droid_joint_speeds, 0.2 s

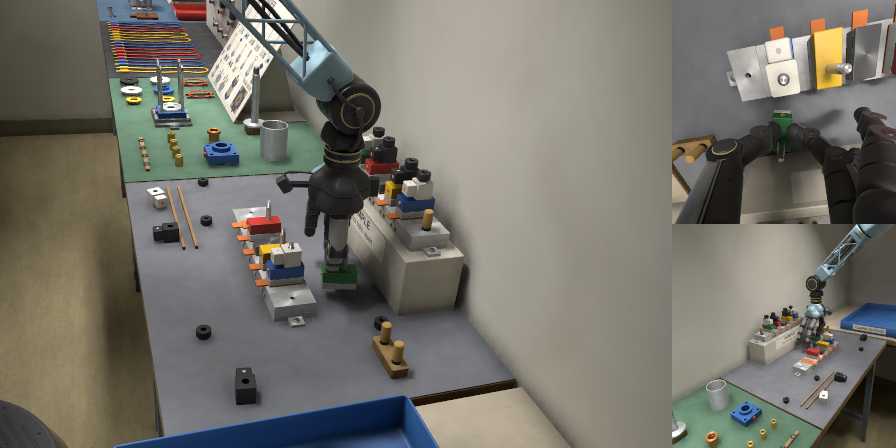R joints 56 51 24 89 -26 46 -76, 628 -480 79, 0 1 -100, 58 81 0, 6, tips 0 -15 177, 30 99 175, 0 14 179, -30 106 171. Torso joints 529. Camera -73 -1199 681, 62 63 -47, 74 -66 9

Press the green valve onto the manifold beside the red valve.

[0.00, -0.33, 0.11, 0.19, 0.10, 0.15, -0.02, 1.00, 0.000, 0.000, 0.000, 0.000, -0.010, 0.004, 0.000, 0.000, 0.000, 0.000, -0.014, 0.009, 0.000]
